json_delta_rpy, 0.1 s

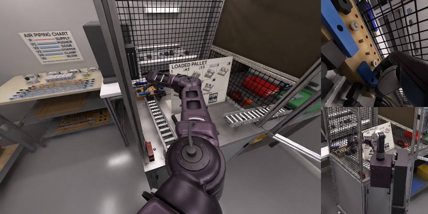R 439 -657 52, -30 -30 -91, 71 -71 0, 11, tips 13 22 104, 13 53 105, 5 37 58, -8 34 51, -17 33 47. Base. Head -60 43. Camera 92 -76 514, 36 -63 -68, -87 -50 0

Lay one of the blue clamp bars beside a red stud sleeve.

{"arm": {"position": {"x": 0.0, "y": -0.2, "z": 1.0}, "grip": 0.00, "middle": {"middle_x": 0.0, "middle_y": 0.1, "middle_z": -1.6}, "little": {"little_x": -0.3, "little_y": 0.0, "little_z": -1.0}}}
